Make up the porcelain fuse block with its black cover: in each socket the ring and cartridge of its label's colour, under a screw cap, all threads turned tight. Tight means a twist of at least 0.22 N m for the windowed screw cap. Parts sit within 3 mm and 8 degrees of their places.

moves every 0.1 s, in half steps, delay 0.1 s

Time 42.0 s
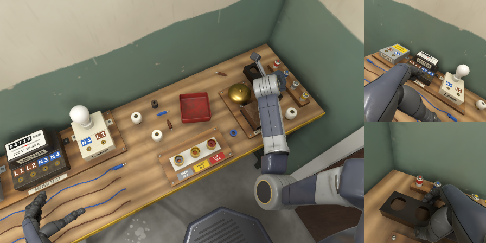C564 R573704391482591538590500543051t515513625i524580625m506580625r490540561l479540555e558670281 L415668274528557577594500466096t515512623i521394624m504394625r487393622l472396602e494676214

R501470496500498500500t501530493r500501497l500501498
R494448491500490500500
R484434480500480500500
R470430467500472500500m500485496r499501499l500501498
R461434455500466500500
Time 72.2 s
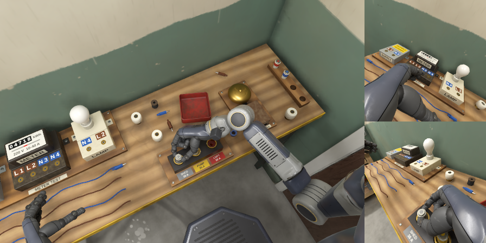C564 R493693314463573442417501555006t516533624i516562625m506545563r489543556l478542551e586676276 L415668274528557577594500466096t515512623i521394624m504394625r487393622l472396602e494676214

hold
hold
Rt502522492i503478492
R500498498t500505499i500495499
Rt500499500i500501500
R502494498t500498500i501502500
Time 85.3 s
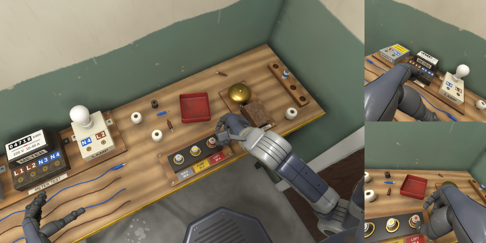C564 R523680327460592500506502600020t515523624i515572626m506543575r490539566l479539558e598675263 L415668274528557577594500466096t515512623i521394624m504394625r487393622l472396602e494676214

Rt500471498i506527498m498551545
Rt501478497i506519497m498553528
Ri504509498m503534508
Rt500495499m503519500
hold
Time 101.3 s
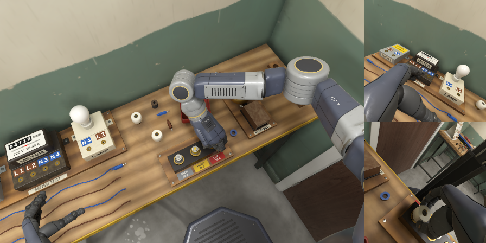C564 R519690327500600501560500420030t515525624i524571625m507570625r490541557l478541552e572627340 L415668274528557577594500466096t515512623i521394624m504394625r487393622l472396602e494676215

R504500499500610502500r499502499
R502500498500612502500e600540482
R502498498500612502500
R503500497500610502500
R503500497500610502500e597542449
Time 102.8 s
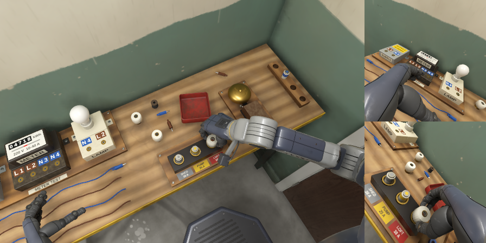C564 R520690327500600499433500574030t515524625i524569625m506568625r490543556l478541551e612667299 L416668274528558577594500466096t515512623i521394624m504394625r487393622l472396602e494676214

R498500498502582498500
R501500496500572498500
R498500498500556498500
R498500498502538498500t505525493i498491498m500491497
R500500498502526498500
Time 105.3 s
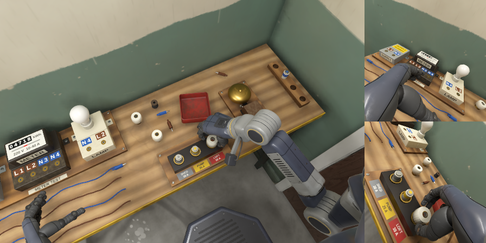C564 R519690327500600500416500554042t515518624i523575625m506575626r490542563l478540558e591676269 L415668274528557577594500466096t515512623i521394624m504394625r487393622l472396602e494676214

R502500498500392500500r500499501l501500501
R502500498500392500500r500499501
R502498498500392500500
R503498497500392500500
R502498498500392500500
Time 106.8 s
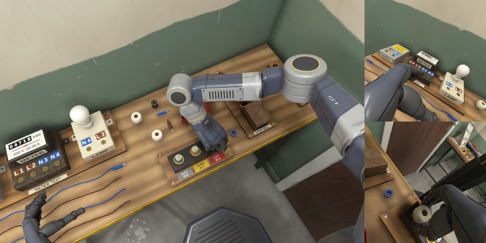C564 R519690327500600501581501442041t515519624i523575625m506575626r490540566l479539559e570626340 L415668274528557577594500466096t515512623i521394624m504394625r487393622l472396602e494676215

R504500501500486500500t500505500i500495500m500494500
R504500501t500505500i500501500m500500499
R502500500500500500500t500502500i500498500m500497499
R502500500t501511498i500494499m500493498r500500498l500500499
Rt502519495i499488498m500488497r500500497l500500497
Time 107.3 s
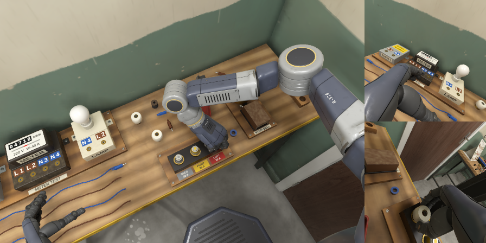C564 R519690327500600500588500453034t514523625i523572626m506572626r490540566l479539559e565619341 L415668274528557577594500466096t515512623i521394624m504394625r487393622l472396602e494676214

R504500499502522500500t503522493i499487497m500487496
R504500501502564502500r500500497e535512508
R502500500500596502500t503523493i498488497m499487496r500500497l501501498
R504500501500608502500i498488497l501501498e578528508
R504500499500610502500r500500497l501501498 Le501502506
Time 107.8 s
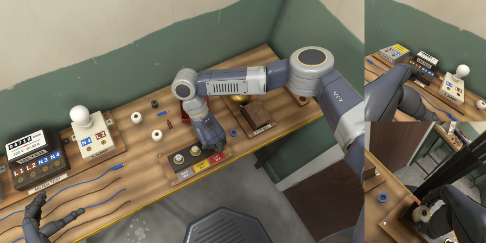C564 R519690327500600501553500415030t514525624i524570626m506570626r490540562l479540555e572622342 L415668274528557577594500466096t515512623i521394624m504394625r487393622l472396602e494676215

R502500498500610502500
R502500498500610502500r500501497l500500498e609530486
R502500498500610502500
R502500498500610500500t503521494i498489497m500489496r500501498l500500498e607524470
R502500498500610500500t504523493i498488497m500488496r500501498l500501498
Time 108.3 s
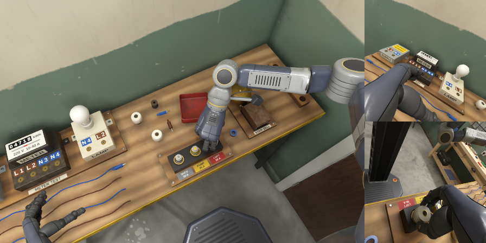C564 R519690327500600500454500411030t514525624i524570625m506569626r490541558l479541553e600629340 L416668274528557577594500466096t515512623i521394624m504394625r487393622l472396602e494676215

R501500496500606500500t504521494i498489497m500489496e587508465
R501500496500598500500t504524493i498488497m500488496r500501499e569510466
R501500496500590500500r500502499e552532458
R501500496500588500500
R501500496500588500500e519558449
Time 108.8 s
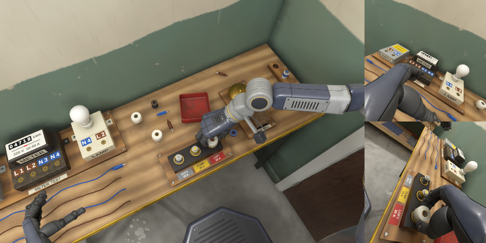C564 R520691327501600500401501483030t514524624i523569625m506569625r490542556l478542551e621635330 L416668274528557577594500466096t515512623i521394624m504394625r487393622l472396602e494676215

R499500496502590500500
R499500496502594500500
R498500498500600500500
R498500498500606500500
R497498497500608500500e400582440
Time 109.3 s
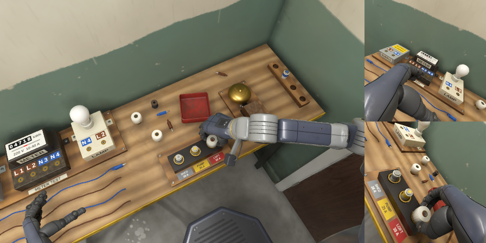C564 R520691327500600500424500565030t514524624i523569625m506569626r490543556l478542551e618655313 L416668274528558577594500466096t515512623i521394624m504394625r487393622l472396602e494676215

R498498500500602498500
R498500498500594498500e398536470
R501500496502570498500
R501500496502542498500
R501500496500528498500
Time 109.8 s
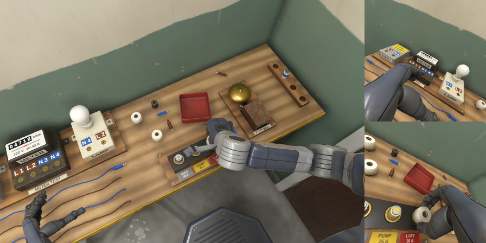C564 R519691327499600501494499600030t512524624i523568625m506569626r490543556l478542551e595669302 L415668274528557577594500466096t515512623i521394624m504394625r487393622l472396602e494676215

R500500498500524498500t507525493
R500500498500522498500
R498500498500522498500
R498498498500522500500
R498498498498522500500e470510477
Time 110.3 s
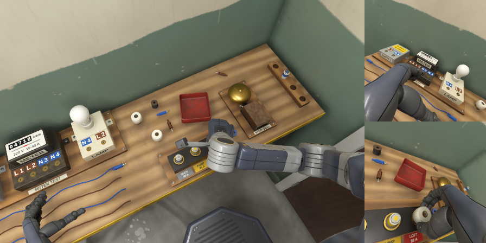C564 R519691327499600501517499599030t513524624i523568625m506569626r490543556l478542551e588669303 L416668274528557577594500466096t515512623i521394624m504394625r487393622l472396602e494676215

R494496499498522500500e460522447
R498498498500518498500t505518495i499493498m500492497e463522435
R501500496t502505499i500498499m500497499
R500500498500500498500t501499500i500501500m500501500
R500500498500486498500t500497500i500502500m500502500
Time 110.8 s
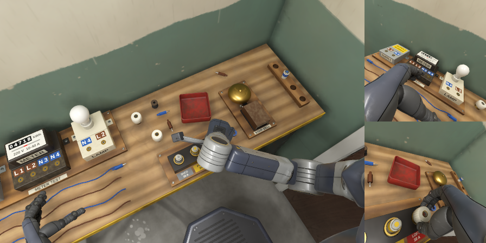C564 R519691327499600501531499595032t512523624i523569625m505570626r490543556l478542551e582673292 L415668274528557577594500466096t515512623i521394624m504394625r487393622l472396602e494676215

R501500496498468498500t501497500i500503500m500503500
R503502497498436498500t501496500i500505500m500504500
R503502497500408498500t501497500m500504500r500499502l500499501
R503498495500400500500t502499500r500498506l500498505
R503498497500400500500m501501499r500498505
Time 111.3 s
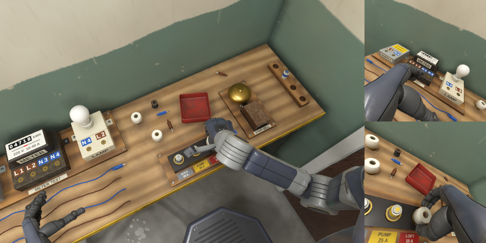C564 R519691327500600500478500597042t513518624i523574625m505575626r490542557l478541551e590676280 L415668274528557577594500466096t515512623i521394624m504394625r487393622l472396602e494676215

R502500498502402500500r500497505
R502502500502402500500r500498503l501499503
R502502500500400500500r500499503l501499503
R502500500500396500500
R502498498500392500500r500500502l500500502
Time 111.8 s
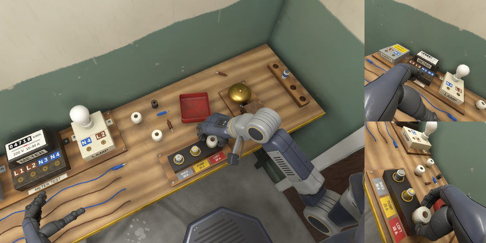C564 R519691327500600500409500541042t515518624i523575625m506575625r490539564l479539558e591676269 L415668274528557577594500466096t515512623i521394624m504394625r487393622l472396602e494676215

R504500499500392500500r500501501
R504500499500392500500r500501501
R503500497498392500500
R501500496498392498500
R500498498500392498500
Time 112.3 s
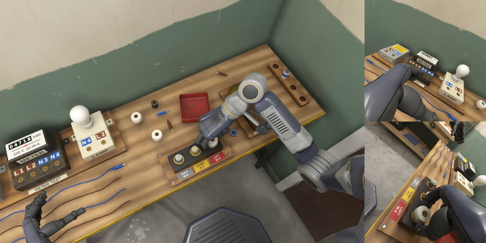C564 R519691327500600501417500445042t515518624i523575625m506575625r490540565l479539559e591672296 L416668274528557577594500466096t515512623i521394624m504394625r487393622l472396602e494676215

R500498498500394500500e479438608
R500498498500394500500e484418615
R502500498500394500500e478400614
R502500498498394500500e462390600
R502500498498394500500e446386582
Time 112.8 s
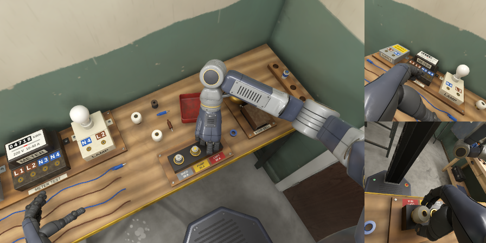C564 R519691327500600501502501400042t515518624i523575625m506575625r490540566l479539559e586653325 L415668274528557577594500466096t515512623i521394624m504394625r487393622l472396602e494676215

R500498498500394500500e434386562
R501498496500394500500e428388542
R501498496500396500500t500502500i500499500m500499500e423390525
R502500498498426500500t500505500i500495500m500490500e445422511
R504500499498466500500t500505500
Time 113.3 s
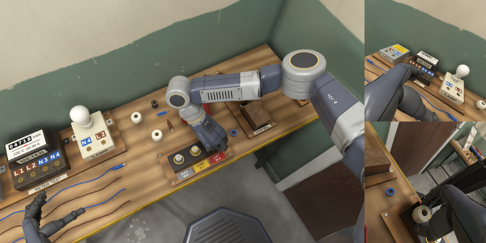C564 R519691327500600501584501445040t515519624i523574625m506574625r490540566l479539559e568623340 L415668274528557577594500466096t515512623i521394624m504394625r487393622l472396602e494676216

R504500499500490500500t500505500i500499500m500495500
Rt500504500i500502500m500503500
Rt501505499i500497500m500496499
Rt502513497i500492499m500491497r500500498l500501498
R502500500500502500500t502520494i499487497m499485495r500500497l501500497
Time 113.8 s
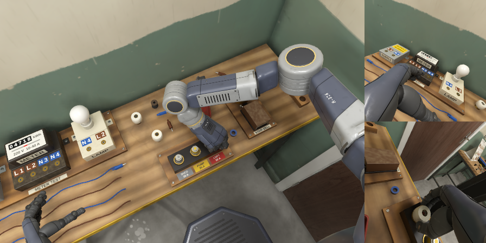C564 R519691327500600501588500453033t514524625i523573625m506571626r490540566l479539559e565618341 L415668274528557577594500466096t515512623i521394624m504394625r487393622l472396602e494676215

R502500500500534500500t503530489i498483495m499481493l501501497
R504500501500578502500t504532488i498483495m499481492r500500497l501501497e545518508
R504500501500602502500t504532488i498482495m499481492r500500497
R504500501500608500500t504531489i498483496m500482493l500500498e582526507
R504500499500610500500t505533487i498482495m500481492r499500497l500500498
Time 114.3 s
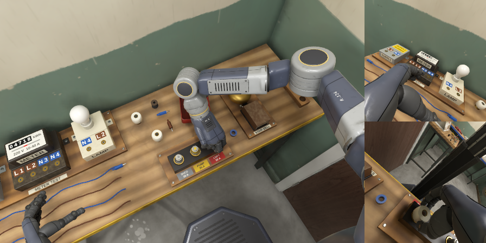C564 R519691327500600500548500412029t514525624i524570625m505568625r491540561l479540555e573622342 L415668274528557577594500466096t515512623i521394624m504394625r487393622l472396602e494675216

R502500498502610502500l500500498e608530494
R504500499502610502500r500501497l500501498
R504500499500610502500t505532488i497483495m499481493r500501498l500501498e611526477
R504500499500610502500
R503500497500610500500t505530489i498484495m499483493r500501499l500501499e600514464
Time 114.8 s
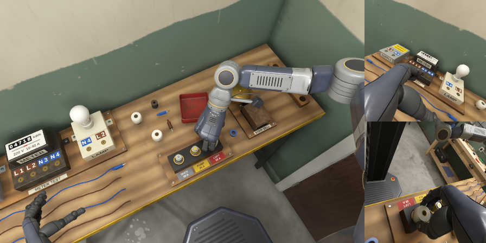C564 R519691327500600501450501413029t514525624i524570625m507568625r490541557l479541552e601629340 L415668274528557577594500466096t515512623i521394624m504394625r487393622l472396602e494676215

R503500497500606500500t505529490i498485496
R503500497500598502500t504528490i498486496m499484494r500501499
R503500495502592502500t505527491r499501499e550536456
R501500494502586500500
R501500494500584500500t505529490i498485496r500501500e513566448
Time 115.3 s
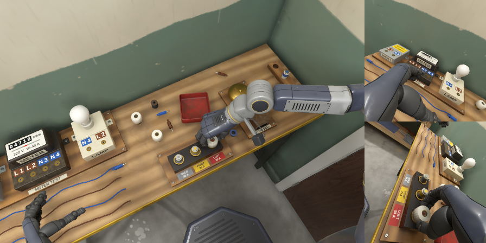C564 R520691327501600501401501488029t514525624i524570625m507568625r490542556l478542551e621634330 L416668274528557577594500466096t515512623i521394624m504394625r487393622l472396602e494676215

R499500494500588502500t505531489m499483493
R499500494502596502500
R499498496502602500500
R497498495500608500500
R497498497500606500500e400576440
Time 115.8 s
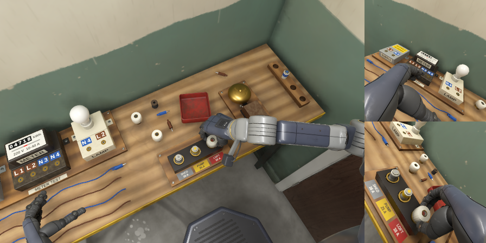C564 R520691327500600500427500568029t513525624i524569625m507568625r490543556l478542551e618656313 L416668274528558577594500466096t515512623i521394624m504394625r487393622l472396602e494676215

R498498498502600500500
R500498498502588500500t513529490i498489496e408534470
R505498497502554500500t518527492i498492498m498485495
Rt523524493i498494498m497485495
R507498497500506498500t525522494m497483494
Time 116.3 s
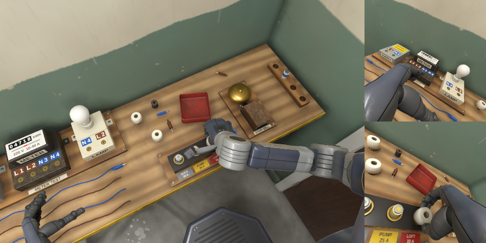C564 R519692327499600501487499599027t502526622i525566625m508570626r490543556l478542551e596669302 L415668274528557577594499466096t515512623i521394624m504394625r487393622l472396602e494676215

Rt523520495i497494498m498485494
Rt521518496m499486495
R500498498t514513498i498494499m500491497
R500496498t504504500i499498500m500497500
Rt500499500i500501500m500501500
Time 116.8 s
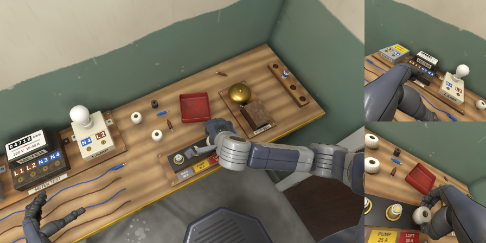C564 R519691327500600501487499599028t504526623i525568625m506569626r490543556l478542551e596669302 L416668274528557577594500466096t515512623i521394624m504394625r487393622l472396602e494676215

Rt500498500i500502500m500502500
Rt501497500i500504500m500503500
Rt502495500i500504500m500504500
Rt507494501i499507500m500505499r500498504l500500503
Rt509496501i499503500m500503499r500499504l501498505
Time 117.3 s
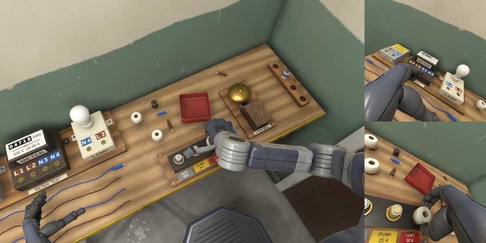C564 R519691327500600501489499599037t504521623i525572625m506573626r490543556l478542551e595669302 L415668274528557577594500466096t515512623i521394624m504394625r487393622l472396602e494676215

Rt508499501r500497504l500499503
Rt505500501i499499500r500499505l501498505
Rt503501500m500499500r500499505l500499504
R502498498l501499503
R502492498l500500502
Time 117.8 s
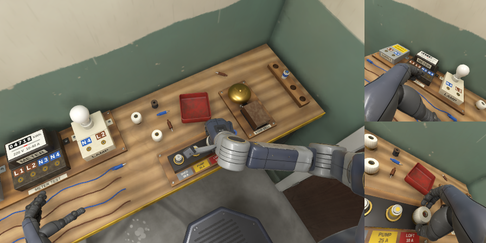C564 R519691327500600501489499599041t514519624i524575625m506575625r490540564l479539558e595669302 L415668274528557577594500466096t515512623i521394624m504394625r487393622l472396602e494676215

R500478498t501500500r500500501
R494464501500498500500t501495500i500505500m500505500l500500501
R472454506500490500500
R444452513500480500500i500504500
R421462516500470500500
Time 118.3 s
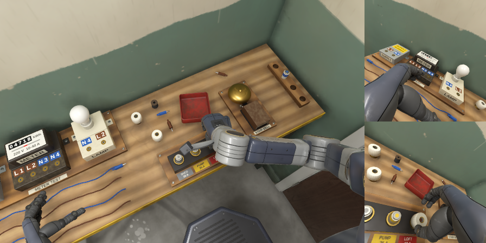C564 R516684327500600501486499599047t515516624i524578625m506578625r490540566l479539560e591667307 L416668274528557577594500466096t515512623i521394624m504394625r487393622l472396602e494676215

R408476517500466500500e445458556
R406490519500464502500e452460545
R408500519500464502500e458466534
R410510520500464502500e460470524
R412520520500464502500e461472518
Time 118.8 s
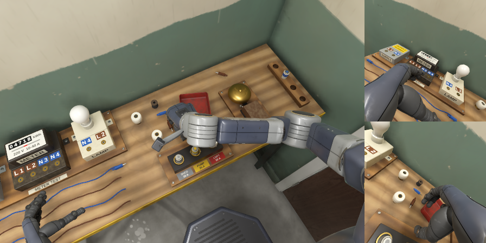C564 R490679333501600500453500588050t515514624i524579625m506580625r490540566l479539560e576657320 L415668274528557577594500466096t515512623i521394624m504394625r487393622l472396602e494676215

R421532518502468502500e467480511
R437540515502476502500e474488505
R463540509502484502500
R487532505502490502500
R500518502
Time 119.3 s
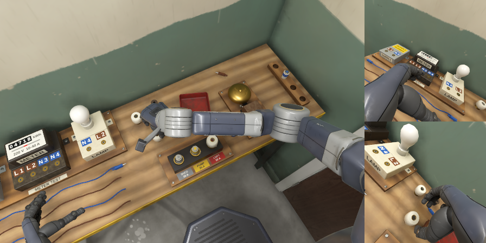C564 R472688336500600500434500575050t515514624i524579625m506580625r490540566l479539560e567652323 L415668274528557577594500466096t515512623i521394624m504394625r487393622l472396602e494676215

R504506501500500500500
hold
hold
R504518499
R504538499
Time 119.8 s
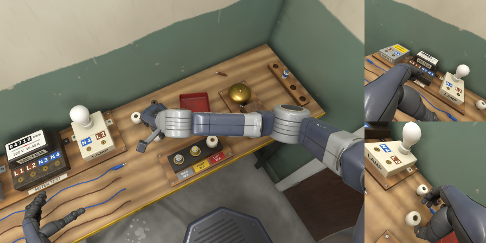C564 R472690336500600501434500575050t515514624i524579625m506580625r490540566l479539560e568652323 L415668274528557577594500466096t515512623i521394624m504394625r487393622l472396602e494676215

R504546499500500502500
R504544499t500505500i500496500m500496500
R504536499t500513500i500488500m500488500
R502526498500498500500i500488500m500488500
R502512498500500500500t500501500i500498500m500498500
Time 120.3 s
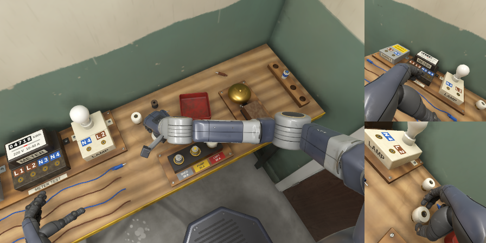C564 R473701336500600500434500575035t515522624i524572625m506572625r490540566l479539560e570656319 L415668274528557577594500466096t515512623i521394624m504394625r487393622l472396602e494676215

Rt501505499i499499499m500499499r500500499l500500499
Rt501515497i499495499m500496498r500500497l500500497
R502500500t502522494i499490498m500491497l501500497
Rm500491497r500500497
Rt502520494i498488497m500488496r500500497l501501498
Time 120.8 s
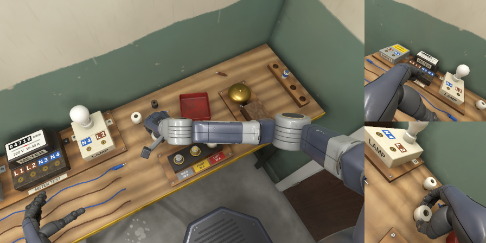C564 R473702336500600500434500575030t515526624i524571625m506571625r490540563l479539557e570657319 L415668274528557577594500466096t515512623i521394624m504394625r487393622l472396602e494676215

R502496498i498487497l500500498
R504484499r500500497l500500498
R507468497t501520494i499488497r500500497l500500498e504490511
R523450489500496500500e516492514
R541436478500490500500t501521494r500501498l500501498e532498511
